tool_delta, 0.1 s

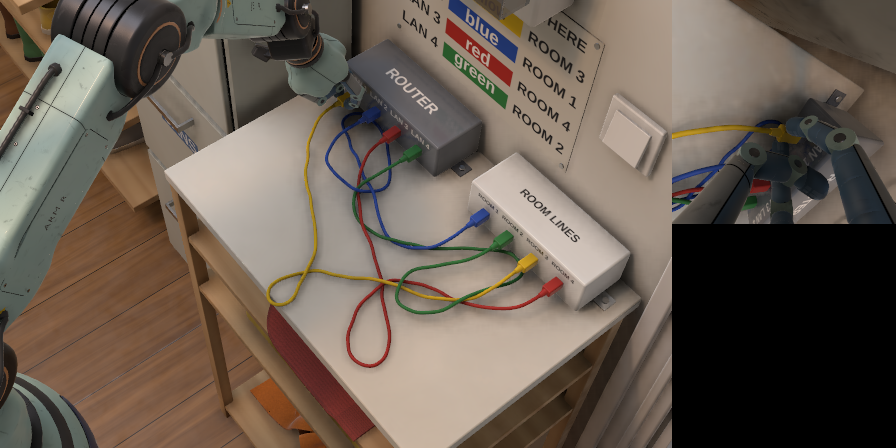R 7 1108 1020, 34 91 24, 74 -42 53, 21, tips 0 28 102, 13 3 147, -13 3 147. Base. Camera 1149, 0 82 58, 100 0 0

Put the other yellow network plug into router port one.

R500506502500500500485t500500499i488499495m511498495 B500500500
